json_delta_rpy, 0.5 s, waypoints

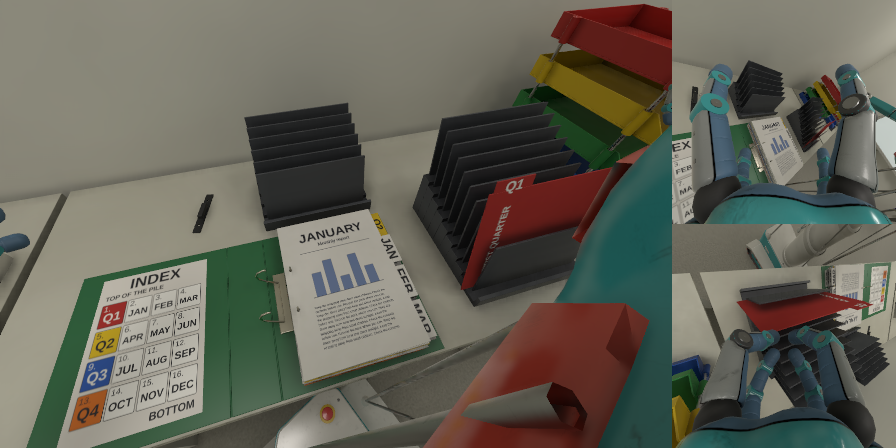R 72 -666 1008, 1 56 -83, 97 20 15, 19, tips 0 -16 123, 16 0 123, 0 16 123, -16 0 123. L 450 90 1075, 31 -93 -18, 6 -17 98, 126, tips 0 73 123, 73 0 123, 0 -73 123, -73 0 123. Base. Head -40 52. Camera 133 -48 1215, 47 -40 -79, -64 -77 0

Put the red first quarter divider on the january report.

{"right": {"position": {"x": 5.0, "y": -13.3, "z": -25.6}, "rotation": {"roll": -5.3, "pitch": -0.6, "yaw": 3.9}, "thumb": {"thumb_x": 0.0, "thumb_y": -0.1, "thumb_z": 0.0}, "index": {"index_x": 0.3, "index_y": 0.0, "index_z": 0.1}, "middle": {"middle_x": 0.0, "middle_y": 0.2, "middle_z": 0.1}, "ring": {"ring_x": -0.3, "ring_y": 0.0, "ring_z": 0.1}}, "left": {"position": {"x": -0.3, "y": 0.0, "z": 0.2}}}
